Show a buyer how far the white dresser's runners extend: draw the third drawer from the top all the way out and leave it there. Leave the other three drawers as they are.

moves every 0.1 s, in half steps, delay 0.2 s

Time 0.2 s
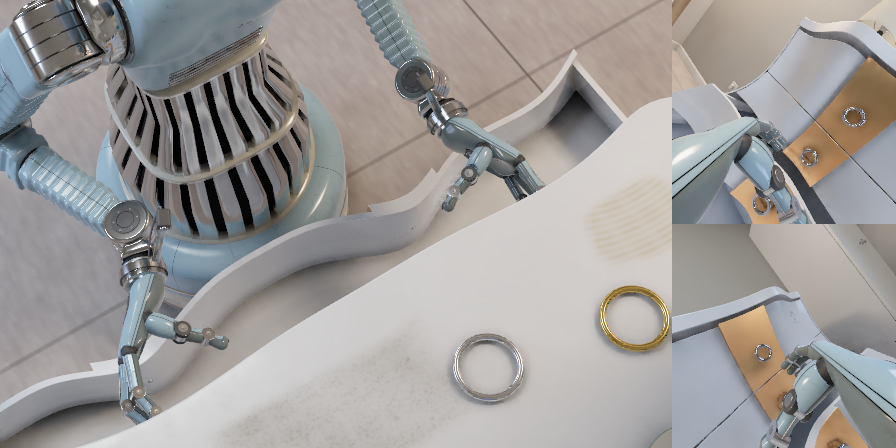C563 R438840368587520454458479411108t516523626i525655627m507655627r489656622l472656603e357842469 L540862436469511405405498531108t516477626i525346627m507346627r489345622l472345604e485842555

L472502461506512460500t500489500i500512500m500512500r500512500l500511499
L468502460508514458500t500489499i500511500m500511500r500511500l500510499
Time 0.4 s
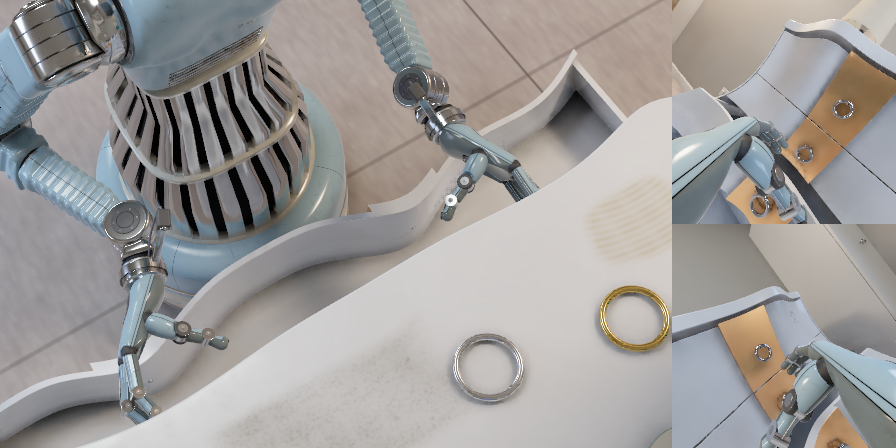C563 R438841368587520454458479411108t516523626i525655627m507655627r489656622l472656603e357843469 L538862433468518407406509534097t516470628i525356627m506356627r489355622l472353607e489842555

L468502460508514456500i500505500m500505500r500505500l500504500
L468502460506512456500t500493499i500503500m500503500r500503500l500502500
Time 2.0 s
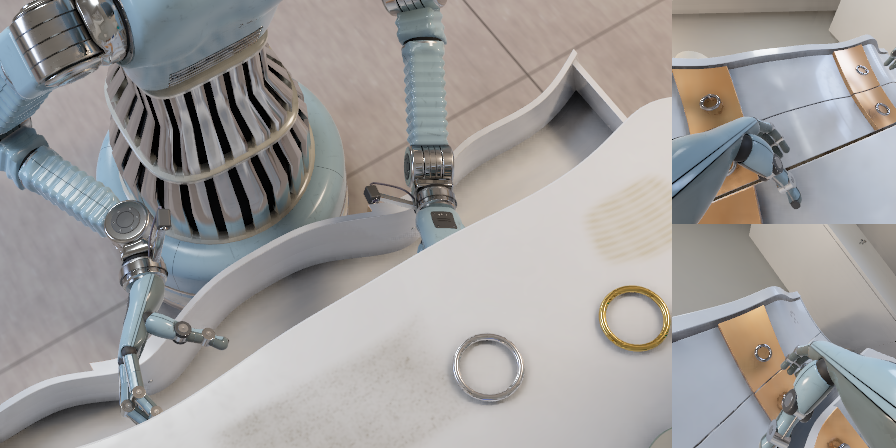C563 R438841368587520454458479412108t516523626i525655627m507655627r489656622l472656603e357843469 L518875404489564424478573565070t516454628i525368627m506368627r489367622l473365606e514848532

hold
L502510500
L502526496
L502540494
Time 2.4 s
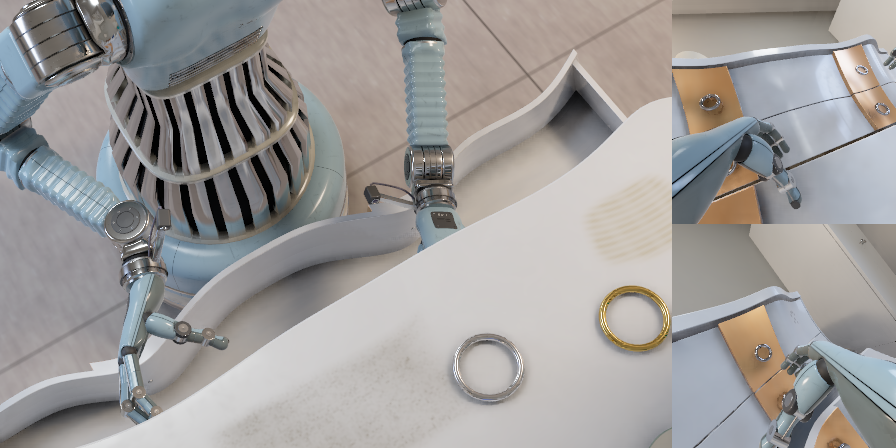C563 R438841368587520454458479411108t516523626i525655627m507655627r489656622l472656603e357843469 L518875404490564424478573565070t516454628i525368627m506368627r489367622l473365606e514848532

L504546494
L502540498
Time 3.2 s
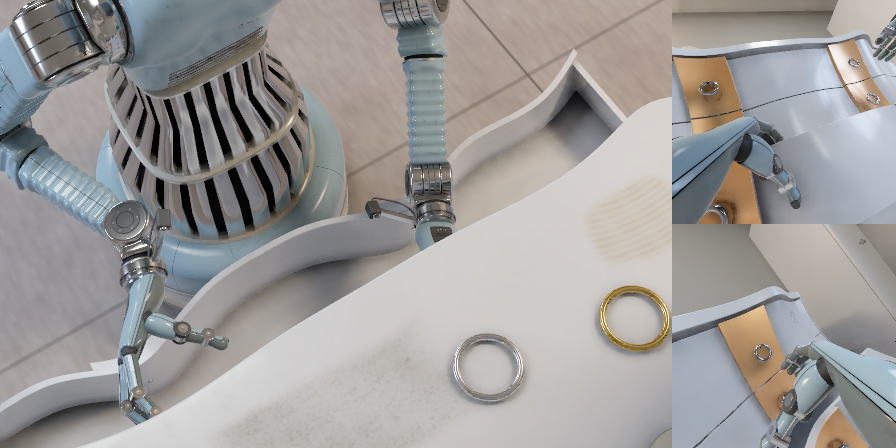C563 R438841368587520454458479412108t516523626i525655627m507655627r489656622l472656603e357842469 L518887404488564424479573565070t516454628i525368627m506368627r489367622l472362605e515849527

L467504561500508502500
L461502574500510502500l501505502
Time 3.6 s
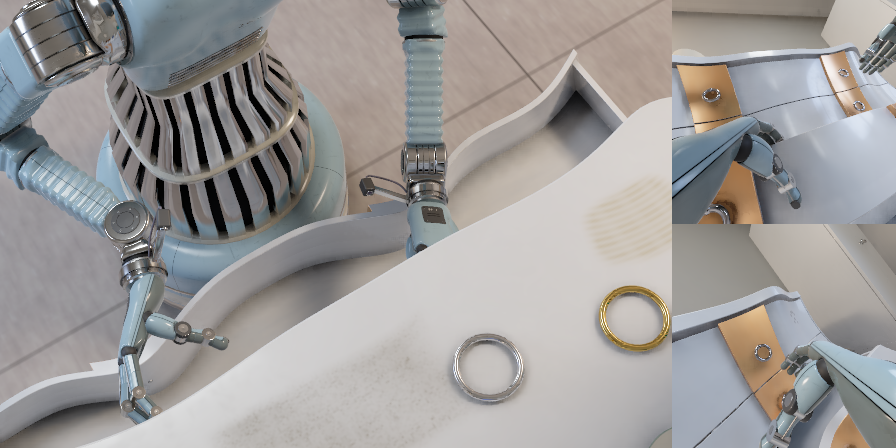C563 R438841368587520454458479411108t516523626i525655627m507655627r489656622l472656603e357843469 L512887414485565426483572567070t516454628i525367627m506368627r489367622l472362605e515846535

L448502596502514502500l500505502
L450502596500514502500
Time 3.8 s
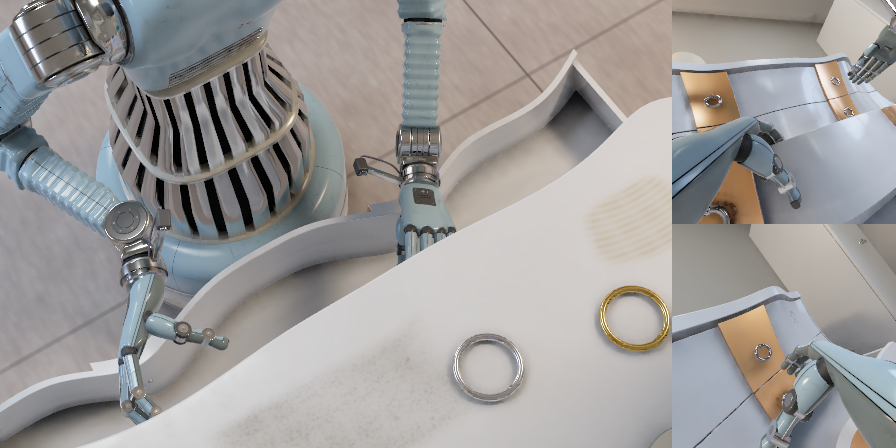C563 R438841368587520455458479411108t516523626i525655627m507655627r489656622l472656603e357843469 L508887423482566427486572568070t516454628i525366627m506368627r489367622l472363605e516842541

L450502594500516502500i500503500
L454500588502514502500
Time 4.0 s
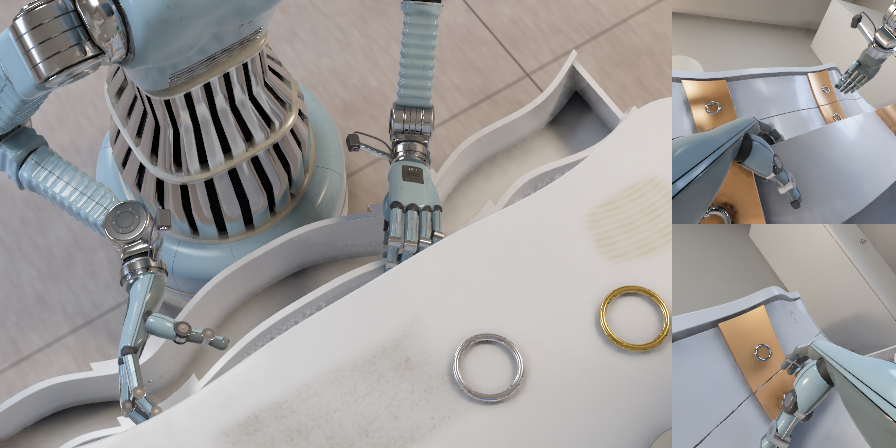C563 R438841368587520454458479411108t516523626i525655627m507655627r489656622l472656603e357843469 L500887436477567429491571570070t516454628i525366627m506368627r489367622l473366606e517836551

L458500580502514502500i500504500l500501501
L465500568500512500500i500504500l500499500
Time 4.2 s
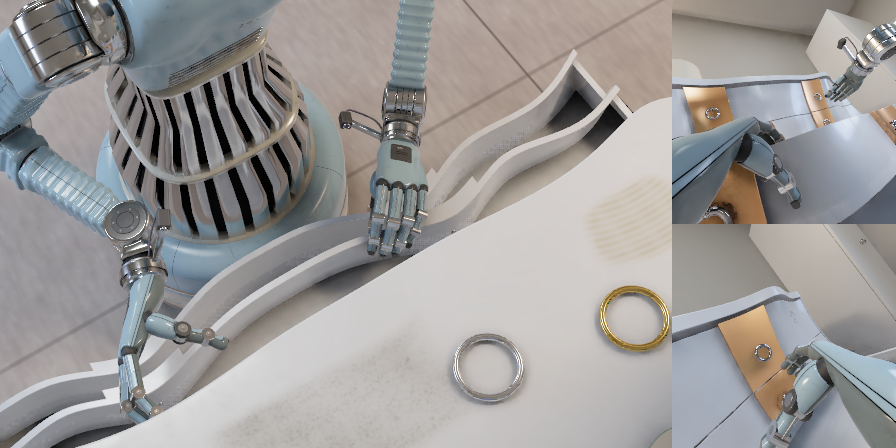C563 R438841368587520454458479411108t516523626i525655627m507655627r489656622l472656603e357843469 L496888443474567431494571571071t516454628i525366627m506368627r489367622l473367607e517834553

L471500557500510500500l500498500
L478500545500508500500i500504501l500497499
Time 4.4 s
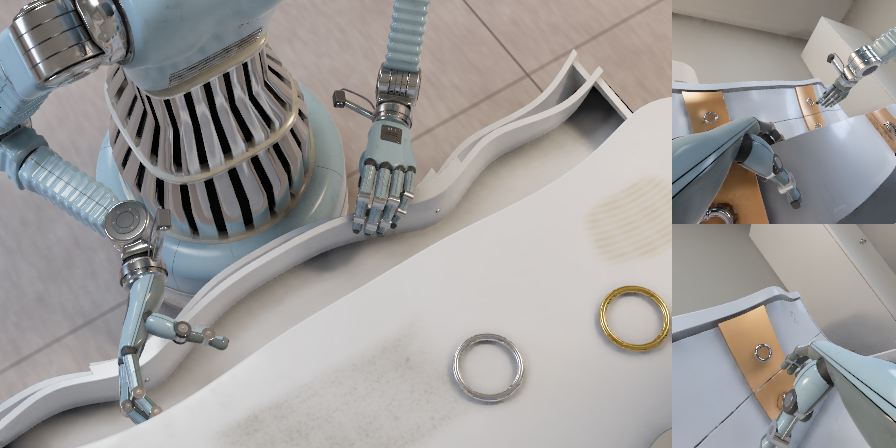C563 R438841368587520454458479411108t516523626i525655627m507655627r489656622l472656603e357843469 L491887452471568433497570572070t516454628i525366627m506368627r489367622l473368607e518830557

L482500535500506502500
L487500527
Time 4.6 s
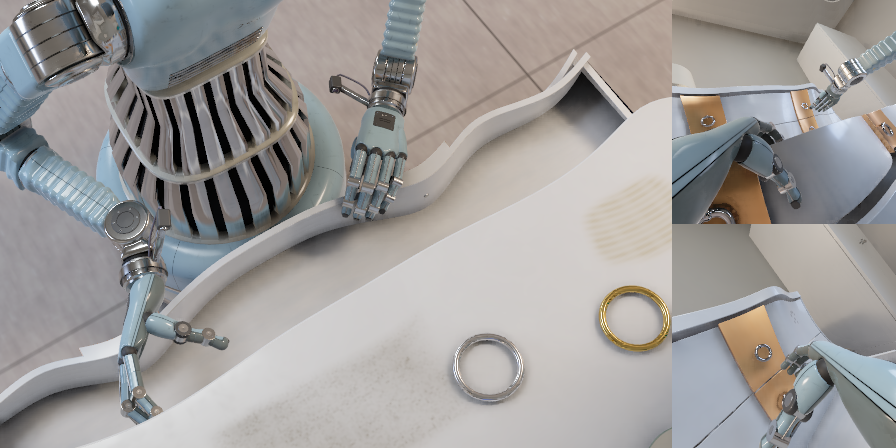C563 R438841368587520454458479411108t516523626i525655627m507655627r489656622l472656603e357843469 L488888458469568434500570572070t516454628i525367627m506368627r489367622l473367607e518828560

L489500524500504500500
L489500522i500503500
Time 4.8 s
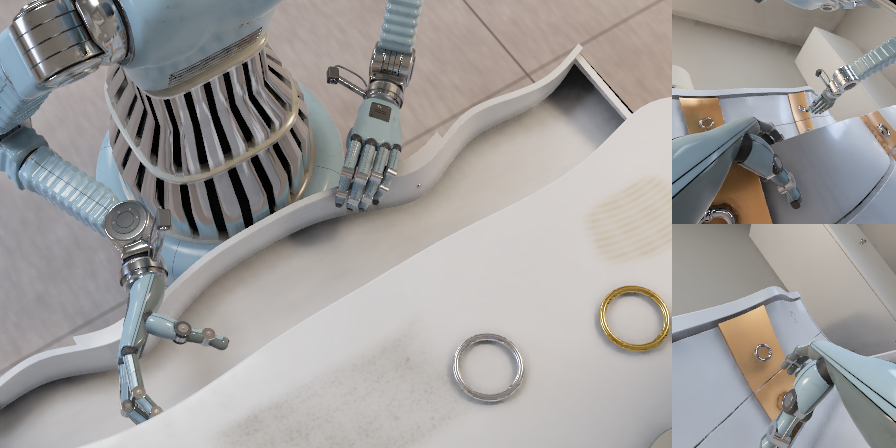C563 R438840368587520454458479412108t516523626i525655627m507655627r489656622l472656603e357843469 L486887462467568435501569572069t516454628i525368627m506368627r489367622l473365607e518826561

L491500518500504500500
L493500514i500504500
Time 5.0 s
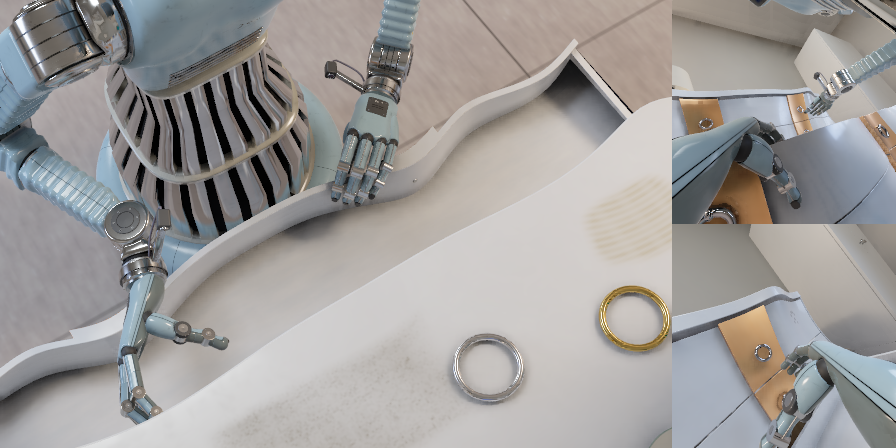C563 R438841368587520454458479412108t516523626i525655627m507655627r489656622l472656603e357843469 L485887464466568435502569572070t516454628i525368628m506368627r489367622l473365607e518825562

hold
Li501506500
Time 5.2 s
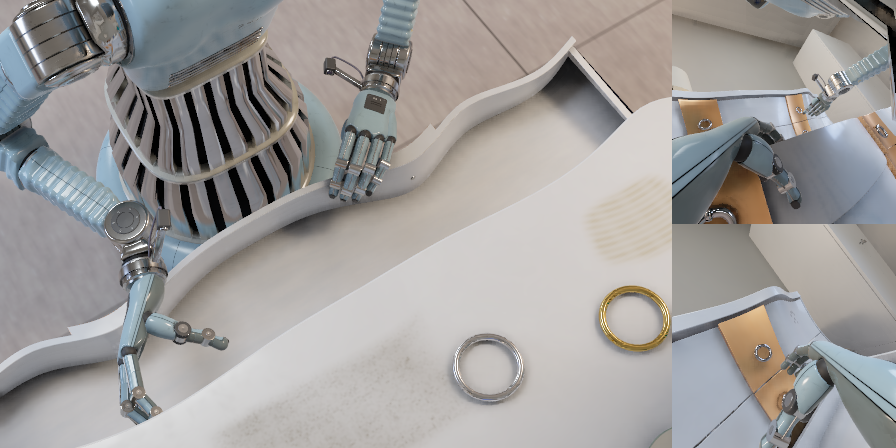C563 R438841368587520454458479412108t516523626i525655627m507655627r489656622l472656603e357843469 L484888466466569436502569572070t516454628i524366627m506368627r489367622l473365607e518825562

Li502507500
Lt500502500i502506501m500498500r500498500l500498500
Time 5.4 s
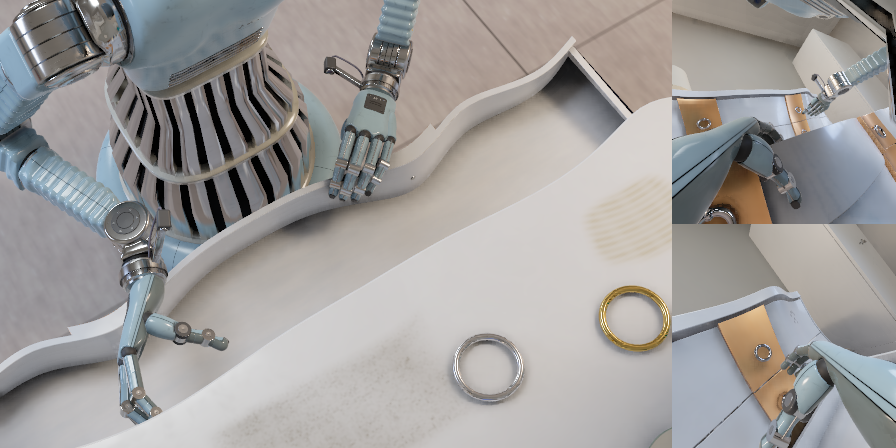C563 R438841368587520454458479412108t516523626i525655627m507655627r489656622l472656603e357843469 L484888466465569436502568573071t516454628i523366627m506368627r489367622l473365607e518824562

L500490506t500513499i503494501m500486500r500486500l500486500
L504476498t500519500i503480502m500478500r500477500l499480496
L506452494t500519499i503478500m500480500
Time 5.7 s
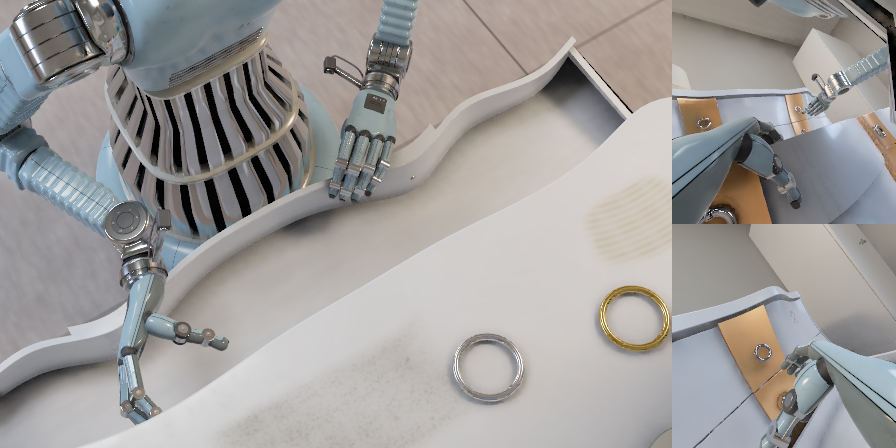C563 R438841368587520454458479412108t516523626i525655627m507655627r489656622l472656603e357843469 L484888466465569436502568573071t516454628i524366627m506368627r489367622l473364606e518824562

L508430494t500513499i500484499r500491499l500494497
L508416500t500509498i499496498r500498500l500500501
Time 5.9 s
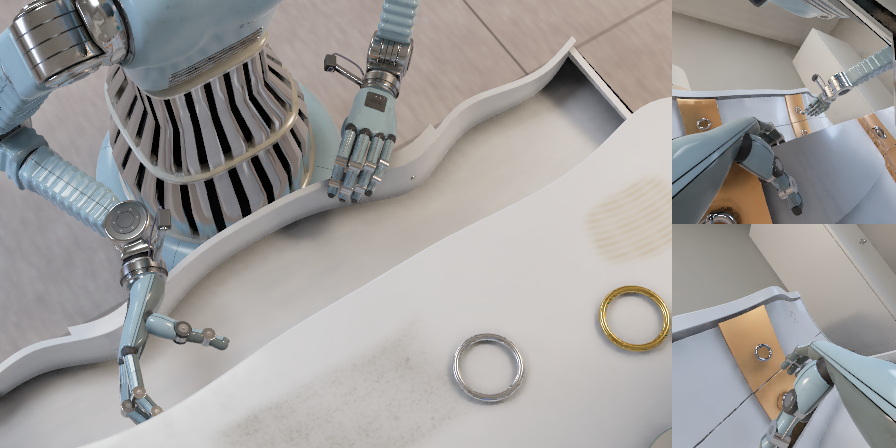C563 R438841368587520455459479411108t516523626i525655627m507655627r489656622l472656603e357843469 L484885466465569437503568573091t516464628i526358629m507355628r489354623l472350606e519823563

L512406507i498501499r500499500l500500501e531428521
L518402511
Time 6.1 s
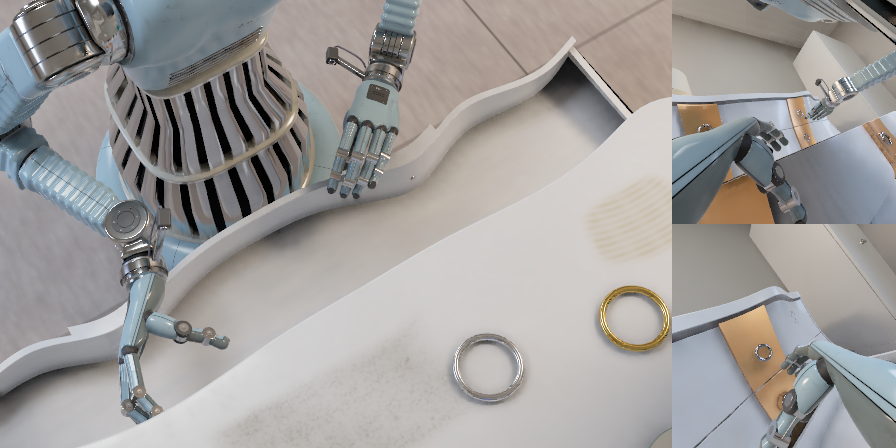C563 R438841368587520455459479411108t516523626i525655627m507655627r489656622l472656603e357843469 L485878465465569436503569573108t516474627i527344628m507345628r489345622l472344603e521818565

L523404513t500499500
L529412515t500499500l500499499
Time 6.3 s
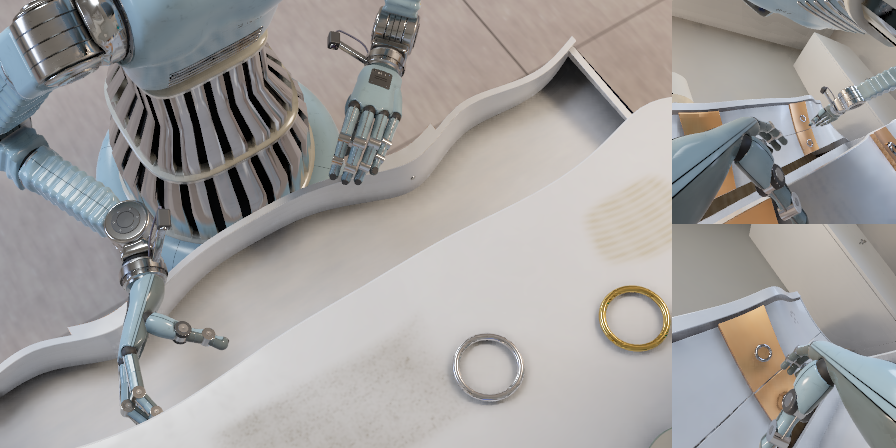C563 R438840368587520454458479412108t516523626i525655627m507655627r489656622l472656603e357843469 L486868466465569436503569573108t516478627i526344627m507344628r489344623l472344603e524810568

L535420518
L535436516
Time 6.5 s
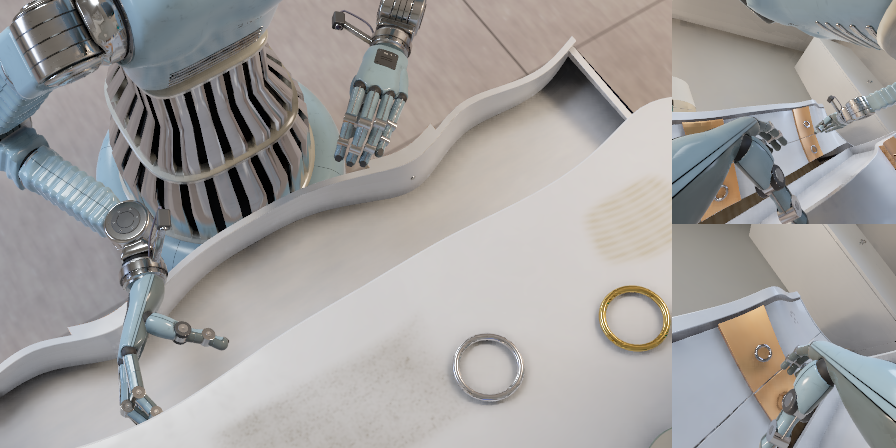C563 R438840368587520454458479412108t516523626i525655627m507655627r489656622l472656603e357843469 L489857468465569437504569573108t516478626i525345627m507344628r489344622l472346604e528799570

L530456509
L520474505
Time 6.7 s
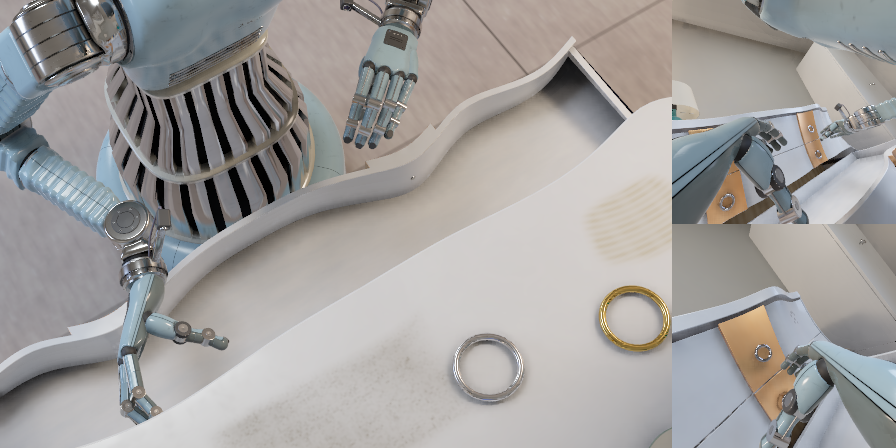C563 R438840368587520454458479412108t516523626i525655627m507655627r489656622l472656603e357843469 L493848470465569437504569573108t516477626i525345627m507344628r489344622l472346604e532788570

hold
hold
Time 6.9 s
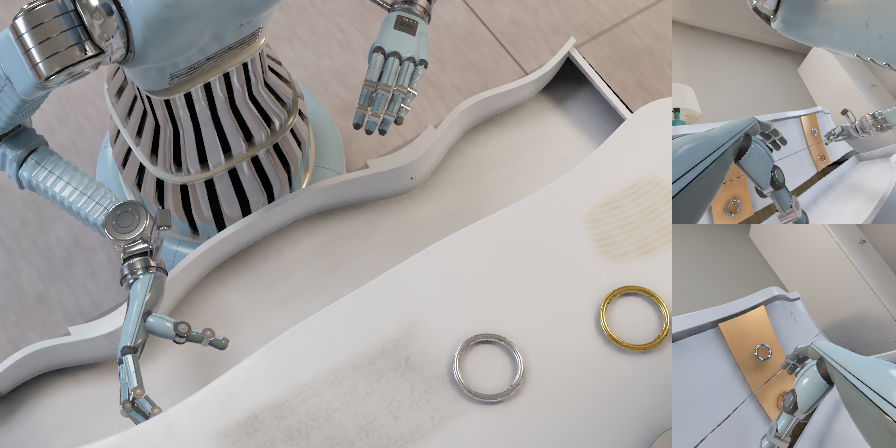C563 R438841368587520454458479412108t516523626i525655627m507655627r489656622l472656603e357843469 L496843471465569436504569573108t516477626i525345627m507344628r489344622l473346604e534781568

L500500500
hold
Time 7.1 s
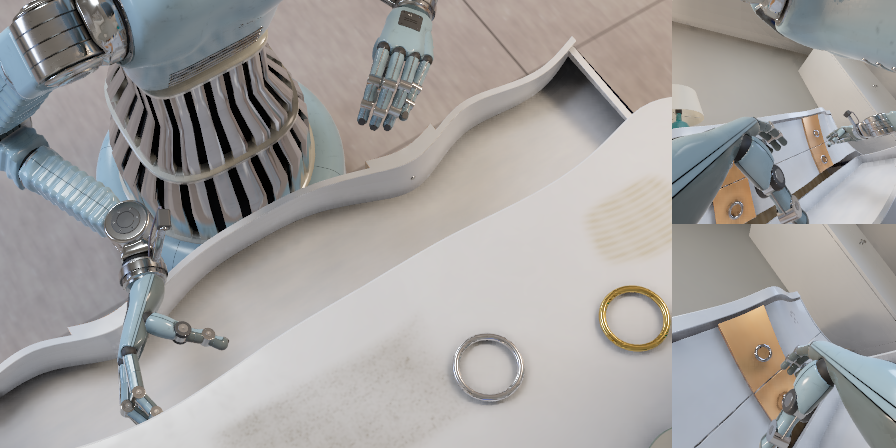C563 R438841368587520454458479412108t516523626i525655627m507655627r489656622l472656603e357843469 L497841471465569436503569572108t516477626i525345627m507344628r489344622l473346604e535780568

hold
hold
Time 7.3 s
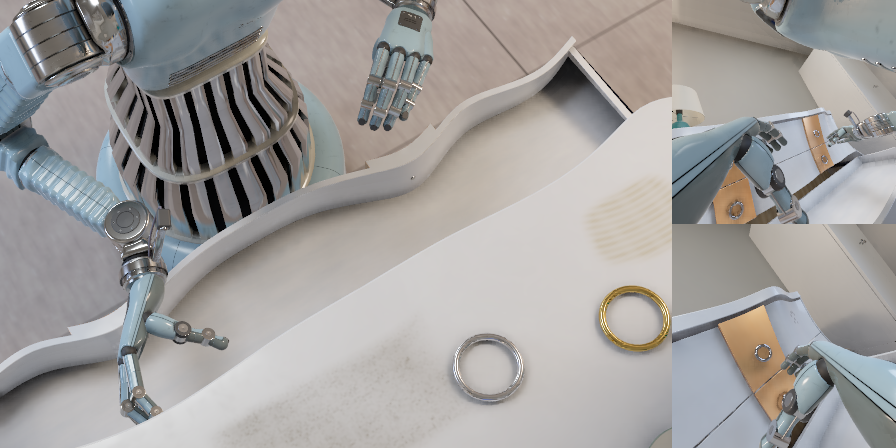C563 R438841368587520454458479412108t516523626i525655627m507655627r489656622l472656603e357843469 L497841471465568436503569572108t516477626i525345627m507344628r489344623l473346604e535780568

hold
hold
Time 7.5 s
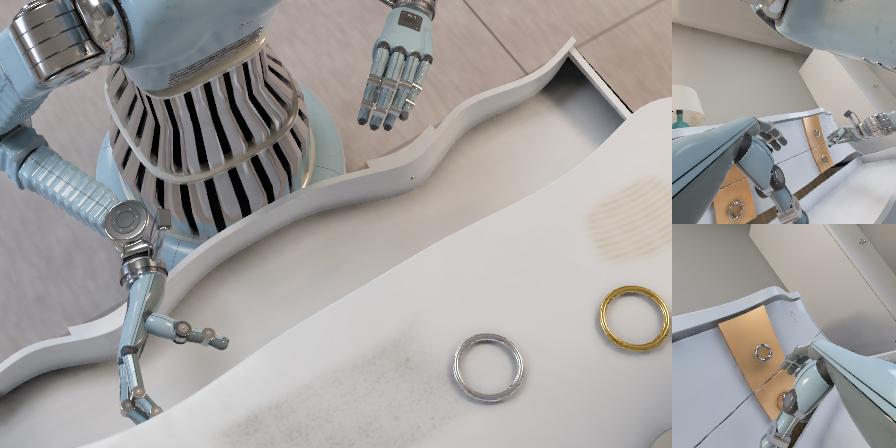C563 R438841368587520454458479412108t516523626i525655627m507655627r489656622l472656603e357843469 L497841471465568436503569572108t516477626i525345627m507344628r489344622l473346604e535780568

hold
hold
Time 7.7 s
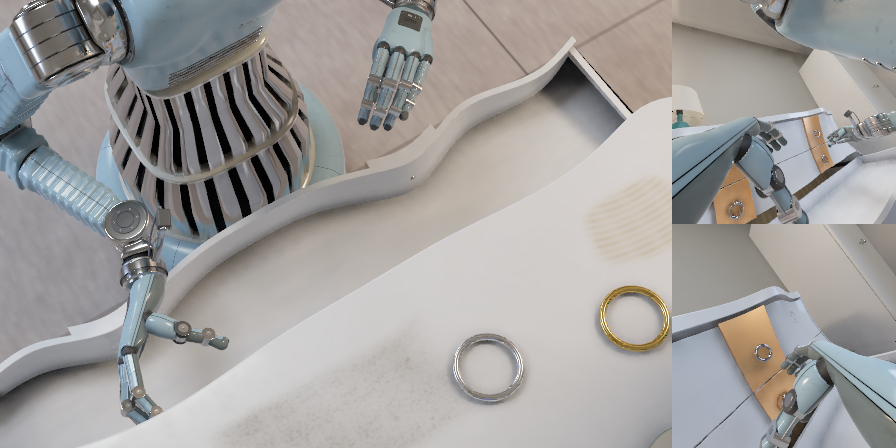C563 R438840368587520454458479412108t516523626i525655627m507655627r489656622l472656603e357843469 L497841471465568436503569572108t516477626i525345627m507344628r489344623l473346604e535780568

hold
hold
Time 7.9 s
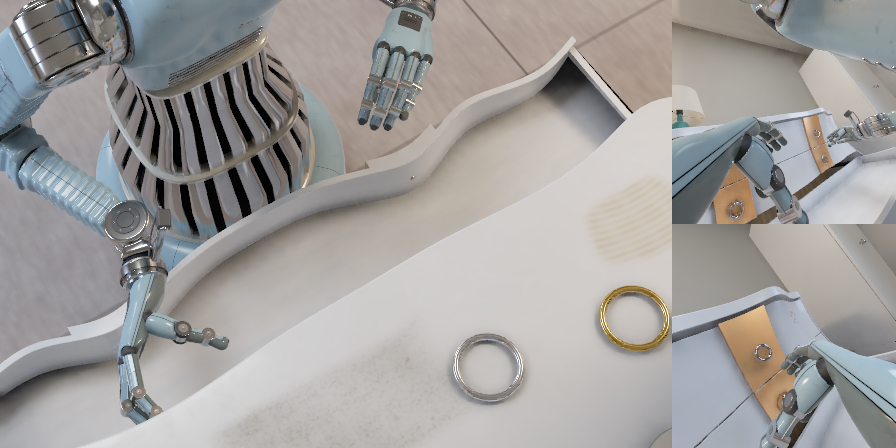C563 R438840368587520454458479412108t516523626i525655627m507655627r489656622l472656603e357843469 L497841471465568436503569572108t516477626i525345627m507344628r489344623l473346604e535780568

done
